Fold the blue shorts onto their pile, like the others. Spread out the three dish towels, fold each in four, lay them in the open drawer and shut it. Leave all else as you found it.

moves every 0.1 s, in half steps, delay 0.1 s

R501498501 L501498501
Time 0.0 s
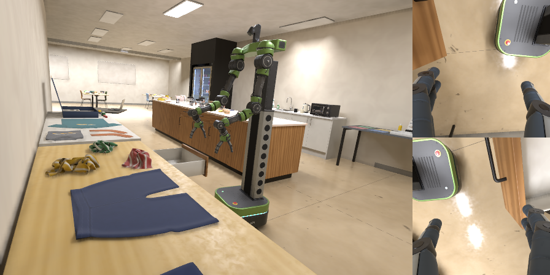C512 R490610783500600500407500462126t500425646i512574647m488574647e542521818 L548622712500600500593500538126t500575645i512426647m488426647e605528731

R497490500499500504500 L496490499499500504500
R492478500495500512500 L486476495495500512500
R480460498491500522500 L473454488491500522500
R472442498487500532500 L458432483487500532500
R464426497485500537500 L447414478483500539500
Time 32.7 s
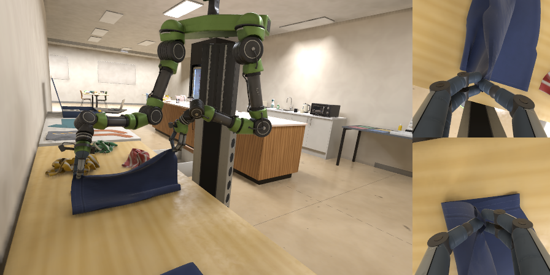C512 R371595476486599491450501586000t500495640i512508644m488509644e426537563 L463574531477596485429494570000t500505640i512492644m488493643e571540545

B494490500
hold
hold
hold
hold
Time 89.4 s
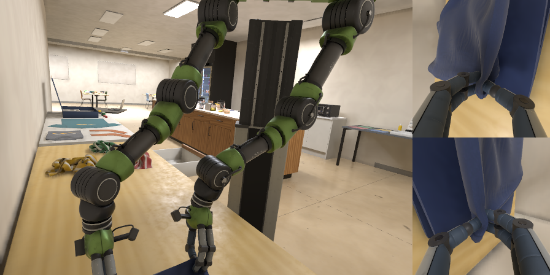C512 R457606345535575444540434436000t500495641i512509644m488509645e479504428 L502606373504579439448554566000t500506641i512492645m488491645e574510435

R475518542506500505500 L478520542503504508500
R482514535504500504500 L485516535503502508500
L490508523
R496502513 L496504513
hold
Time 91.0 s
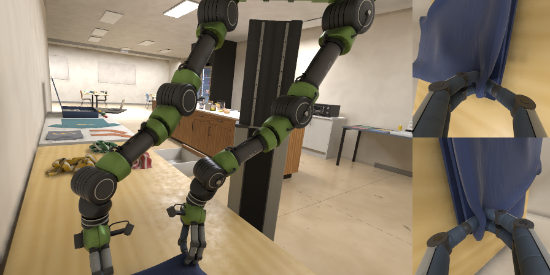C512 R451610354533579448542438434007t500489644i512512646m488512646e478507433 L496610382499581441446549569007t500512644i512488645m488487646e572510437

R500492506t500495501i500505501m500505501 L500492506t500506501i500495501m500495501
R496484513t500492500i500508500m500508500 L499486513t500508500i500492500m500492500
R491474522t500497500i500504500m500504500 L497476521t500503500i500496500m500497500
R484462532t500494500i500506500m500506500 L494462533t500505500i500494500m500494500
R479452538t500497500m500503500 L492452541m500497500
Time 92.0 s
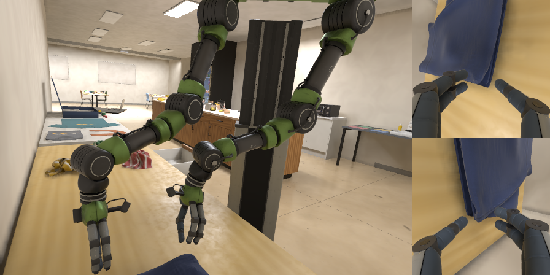C512 R445598363532579447541438433045t500468646i512530647m488530647e483515447 L494598391498581441446548569045t500532646i512470647m488470647e579515444

R478438569493532499500t500497500i500504500m500504500 L509426440514508523500t500503500i500497500m500496500
R478436572493534499500t500492500i500508500m500508500 L510424436512508525500t500508500i500492500m500492500
R476436570493534499500t500497500i500504500m500504500 L511422434512508525500t500503500i500496500m500497500
R476436570493534499500t500492500i500508500m500508500 L508422435514508523500t500508500i500491500m500491500
R476438570493534499500t500496500i500504500m500504500 L508422435514508523500t500503500i500496500m500496500
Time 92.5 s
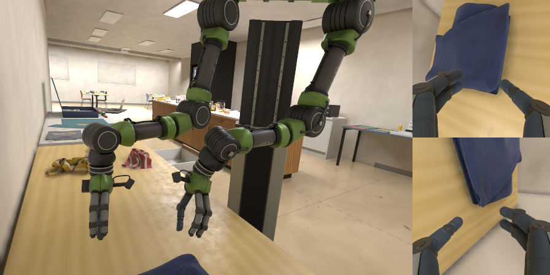C512 R440586376521576438526435429061t500460646i512539647m488539647e491521461 L494584381483584449444534575061t500540646i512462647m488462647e586517441

R476438570493534499500t500491500i500509500m500509500 L507424433514508523500t500509500i500491500m500491500
R476438570493534499500t500496500i500504500m500504500 L510424433514508523500t500504500i500496500m500496500
R476438570493534499500t500491500i500509500m500509500 L510424433514508523500t500509500i500491500m500491500
R478438572493534499500t500496500i500504500m500505500 L510422433514508523500t500504500i500496500m500496500
R478438572493534499500t500491500i500509500m500509500 L510424433514508523500t500509500i500491500m500491500
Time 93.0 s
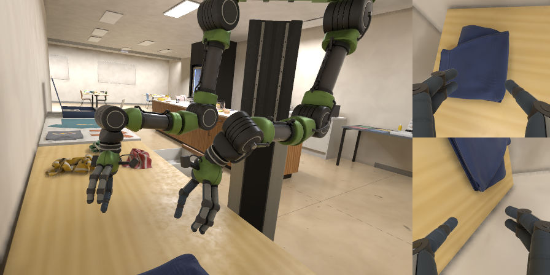C512 R434573391505572431507431428082t500450646i512549647m488549647e500523473 L495568366466585460444516581082t500550646i512451647m488451647e587515432

R478438569493534499500t500495500i500505500m500505500 L510426436512506522500t500505500i500495500m500495500
R480446557493530499500t500494500i500507500m500506500 L509436446511506521500t500507499i500493499m500493499
R485458546496522499500 L507448457508504515500
R491472530497514500500 L505466474i500497500
L504482487503502506500t500501500
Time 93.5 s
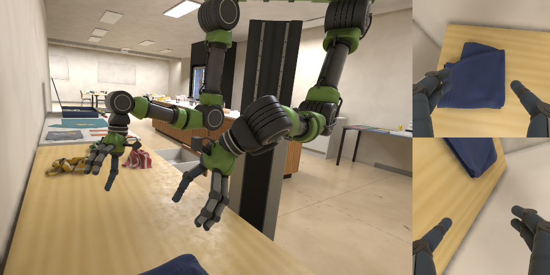C512 R430563402492570429493428431098t500442646i512557647m488557647e504524477 L496556356454583468446502584097t500558645i512443646m488443647e587513425

hold
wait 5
L503498503
R504498501
hold
hold
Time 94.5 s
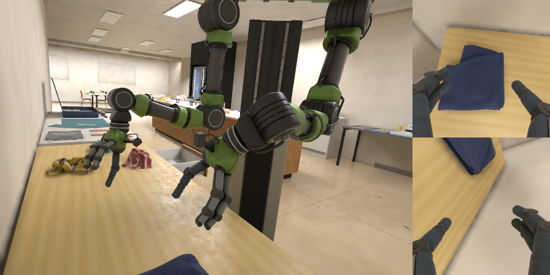C512 R429562404489569429491428431099t500442646i512558647m488557647e505524478 L496554354451582470447500585100t500559645i512442647m488442646e587512424

B499498497
B496493490
B491485479
R497498506 B485477467
B480470456
B475464446
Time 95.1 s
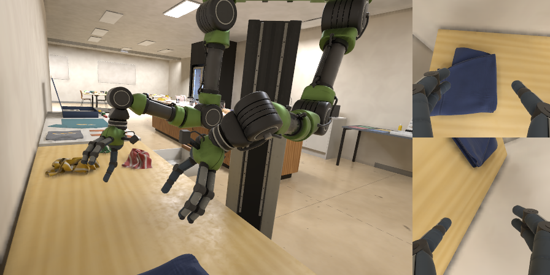C512 R419561418484570430487428432099t500442646i512558647m488557647e498524490 L482554364449582474453499588100t500559645i512442647m488442646e574512429

B471458437
B467453430
L503498503 B464449424
B462447420
B461446418
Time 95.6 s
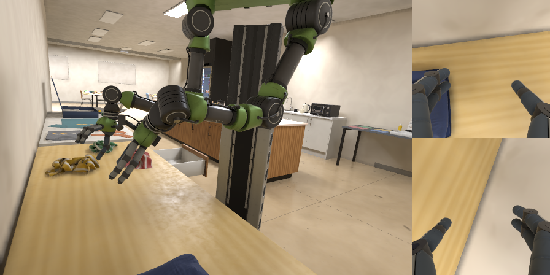C512 R389561470470569435472428436099t500442646i512558647m488557647e483524520 L439554404445582485473500596100t500559645i512442647m488442646e546512445

B461446417
B461446418
B463448421
B465451425
B468455431
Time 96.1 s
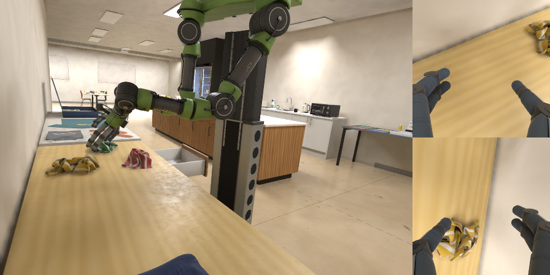C512 R369562556451569447454428449099t500442646i512558647m488557647e474524577 L395554477443582503504500600100t500559645i512442647m488442646e508512485

R506498497500500500500 B472459438
B476465448
B481471458
B486479469
R503496494 B492486480
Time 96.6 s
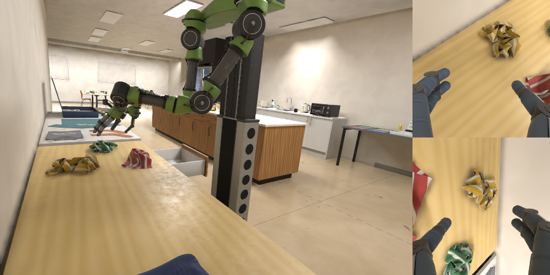C512 R370562610442569457444428459099t500442646i512558647m488557647e477524607 L381554527444582513524500597100t500559645i512442647m488442646e494512511

B497494491
hold
hold
hold
hold
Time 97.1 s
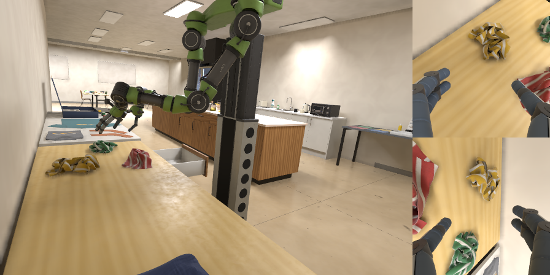C512 R371561615441569459443428460099t500442646i512558647m488557647e477524609 L380554532445582515526500597100t500559645i512442647m488442646e492512513

hold
hold
hold
hold
hold
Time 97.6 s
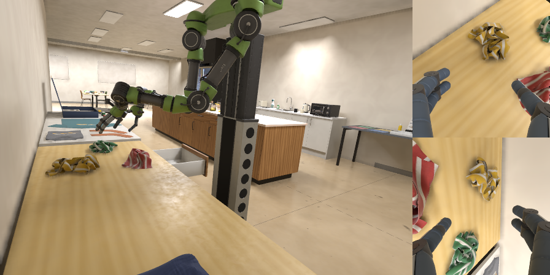C512 R371561616441569459443428460099t500442646i512558647m488557647e477524610 L380554533445582515526500597100t500559645i512442647m488442646e492512513

hold
hold
hold
R501502499497506497500t500498499i500501499m500502499
R498506496497514494500t500495499i500504499m500505499
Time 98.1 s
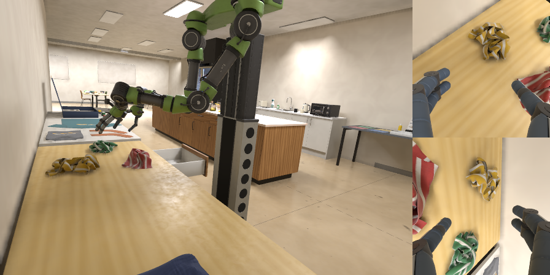C512 R371561615441569459443428460099t500441646i512558647m488557647e477524609 L380554533445582515526500597100t500559645i512442647m488442646e492512513

R494510492493526490500i500504500
R491514489490536488500t500496500i500504500m500504500
R490518488487542485500t500496500i500504500m500504500
R490520488486544482500
R488520489486546482500t500496500i500505500m500504500
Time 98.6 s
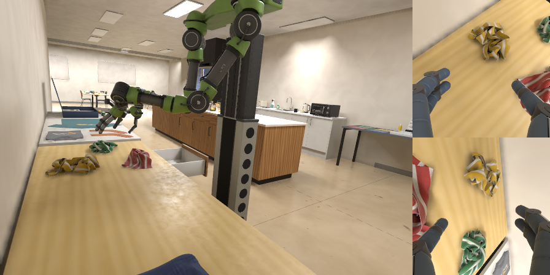C512 R369564614438571467432431477112t500435645i512564647m488564646e475524610 L380554532445582515526500597100t500559645i512442647m488442646e492512513

R490520488486546482500
R487518488485546484500t500495500i500505500m500505500
R487518488485546484500m500503500
R488518486486544482500t500495500i500505500m500505500
R490520488485544481500i500503500
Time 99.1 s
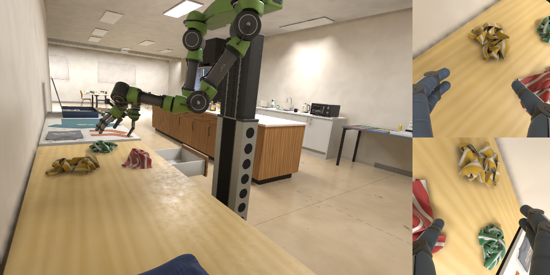C512 R366568612438576478422438504124t500429645i512570646m488570646e472523610 L380554533445582515526500597100t500559645i512442647m488442646e492512513

R501516487482542481500t500497500i500503500m500503500
R516512488477540481500i500501500
R531506487472538483500
R541504488470536483500
R545502487470534483500
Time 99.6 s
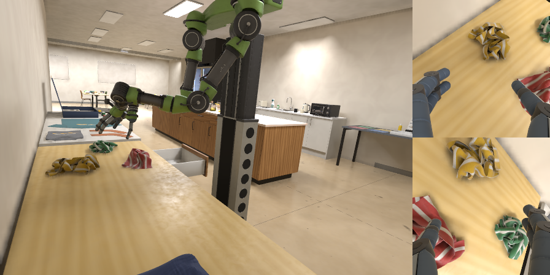C512 R366572610443581485420450534126t500425645i512574646m488574646e469523611 L380554533445582515526500597100t500559645i512442647m488442646e492512513

R546502488467534483500
R546502485467534483500
R548504487467534483500
R548504487468534482500
R546504488468534482500
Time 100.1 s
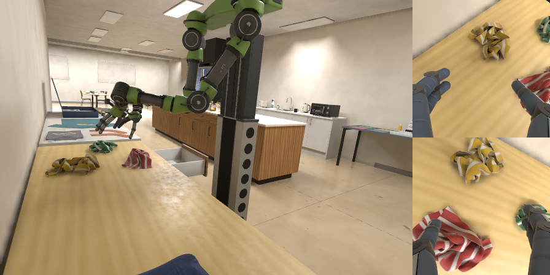C512 R376573607449583479428472564126t500425645i512574646m488574646e476524610 L380554533445582515526500597100t500559645i512442647m488442646e492512513

R546504488468534482500
R546502488468534484500
R541502488472530486500
R532500492478524488500
R522500493486514492500
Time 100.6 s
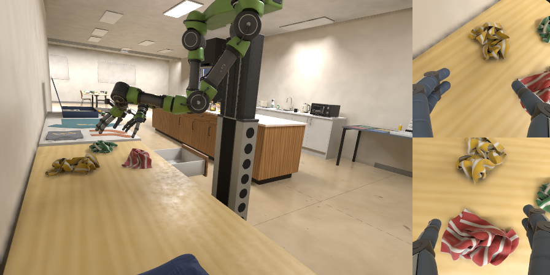C512 R384574605453584473443495582126t500425645i512574646m488574646e483524608 L380554533445582515526500597100t500559645i512442647m488442646e492512513

hold
hold
hold
hold
R507504498500506497500t500502500i500498500m500498500 L510498493499498499500
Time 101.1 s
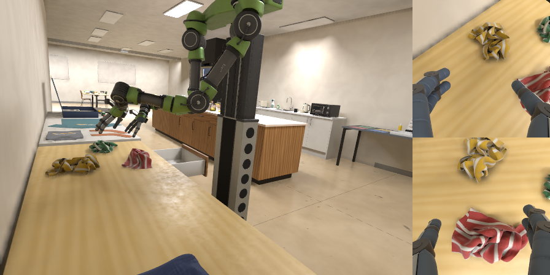C512 R386574604454584471446500584126t500425645i512574646m488574646e484524607 L380554533445582515526500597100t500559645i512442647m488442646e492512513

R513508495500512494500t500505500i500495500m500495500 L516500485497494500500
R522514491497520489500t500505502i500496502m500496502 L524500476494490497500
R529520489497526486500t500513504i500490503m500490503 L533500470494486497500
R533524487495532482500t500504500i500497500m500497500 L538500464493484496500
R535526486496534480500t500507501i500494501m500494501 L541502461491484495500
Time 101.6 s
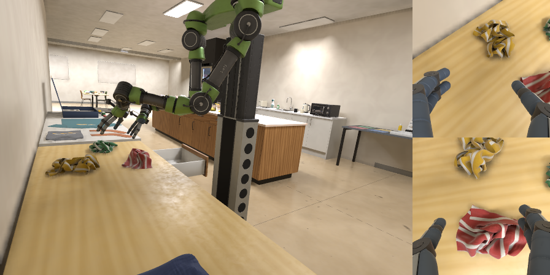C512 R389576603456586474456504590115t500434648i512566648m488566648e487523606 L383554529445583510521502598100t500559645i512442647m488442646e495513513

R533526484495534479500t500496498i500502498m500502498 L539502460490484496500
R533526484493534480500t500500499i500495499m500499499 L539504460490482496500
R535526486493534480500t500500498i500499498 L539504460490482496500
R535526486495534482500t500506499i500495499m500493499 L539502460491482495500
R535526486496534480500i500496499m500491499 L541502461491484495500
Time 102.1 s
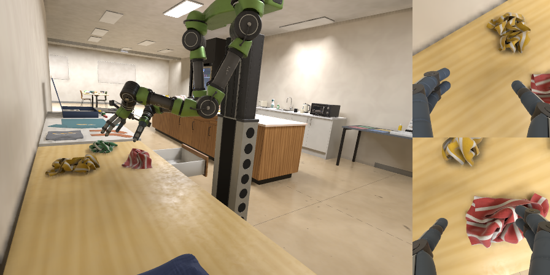C512 R395582600464591480479513597110t500436646i512562647m488564647e494522605 L390555521447585498510508599100t500559645i512442647m488442646e503517513

R535526486496534480500t500507500i500495500m500494500 L541502461491484495500
R535526486495534479500i500495500m500495500 L539502463490484496500
R535528486493534480500t500505500i500494500m500495500 L538502462490482496500
R535528486493534480500t500504500i500494500m500495500 L538502462490482496500
R533528487495534482500t500508500i500494500m500495500 L541504461493482496500
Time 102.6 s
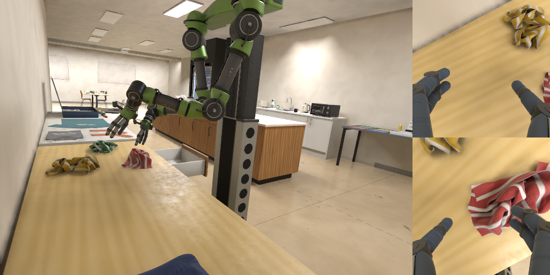C512 R402588597473595485506518598091t500445646i512553646m488552647e501521604 L398556512451586486498514599100t500559645i512442647m488442646e511520513

R532528489496534480500t500505500i500494500m500495500 L542504460497482500500
R531528490498534479500t500507500i500494500m500495500 L546506461503482503500
R528530490498534476500i500494500m500495500 L551508460507480507500
R527530492498532476500t500505500i500494500m500495500 L553508459510480509500
R525532493499532475500t500505500i500495500m500495500 L553510459513480512500
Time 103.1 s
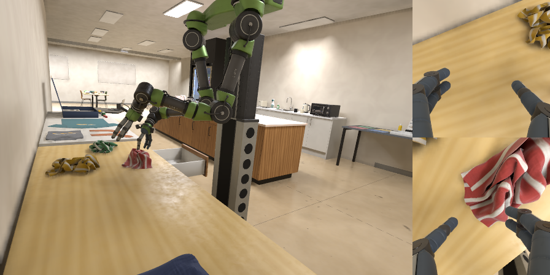C512 R408594595483598487529517594075t500453646i512545646m488546647e504520604 L406557505452586481486514598100t500559645i512442647m488442646e518521513

R525532493500532476500t500508500i500495500m500491500 L553510459513480512500
R525532493500532476500t500505500i500495500m500495500 L552510461515480514500
R525532493500532476500t500505500i500495500m500495500 L552508461513478512500
R525532493498532476500t500505500i500495500m500495500 L553510459515478511500
R524530495498532476500t500505500i500492500m500491500 L553510459515480511500
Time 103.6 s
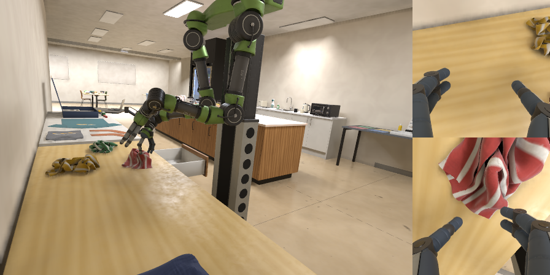C512 R413600594497599489551511585060t500461646i512538646m488538647e505520606 L416559497447583483472502596100t500559645i512442647m488442646e531523514

R525532496498532476500t500505500i500495500m500495500 L553510459515480511500
R524532495500532476500t500505500i500495500m500495500 L552510461513480512500
R522534496500526479500t500505500i500495500m500495500 L548508465512480511500
R517536496501520484500t500505500m500495500 L543506468512482511500
R513540498500512492500t500504499m500497500 L536502473510484507500
